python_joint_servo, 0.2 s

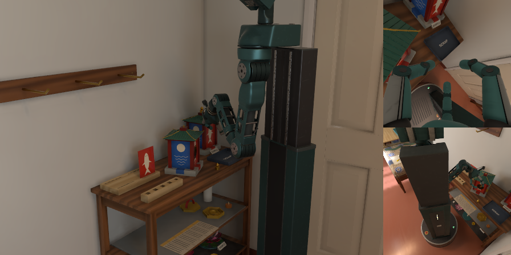R joints 95 4 133 4 -86 113, -22 -410 250, -56 -42 -71, -70 70 14, 57, tips 0 -37 152, 33 19 152, -32 18 152. Torso joints 738. Base. Camera 1048 1234 782, -47 -84 -26, -87 49 -1
arm.servo_j([1.651, 0.074, 2.319, 0.078, -1.508, 1.972])
arm.gripper.move(0.057)
arm.move_thumb(0.000, -0.037, 0.152)
arm.move_index(0.033, 0.019, 0.152)
arm.move_middle(-0.032, 0.018, 0.152)
torso.move(0.738)
base.move(0.000, 0.000, 0.000)

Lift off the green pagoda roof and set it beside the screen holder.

arm.servo_j([1.523, 0.168, 2.302, 0.017, -1.588, 1.885])
arm.move_index(0.033, 0.018, 0.152)
